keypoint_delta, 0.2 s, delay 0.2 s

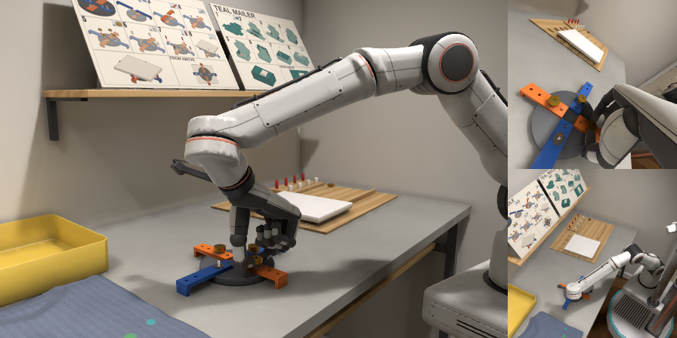R 9 332 774, 0 100 0, 67 0 74, 9, tips 24 44 155, 26 86 157, 9 62 91, -14 58 81, -31 58 74. Base. Camera 358, 0 18 98, 100 0 0

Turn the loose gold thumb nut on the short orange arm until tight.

R500500501497500496503500503t500496500i500504500m500502501r500502501l499500500 B500500500
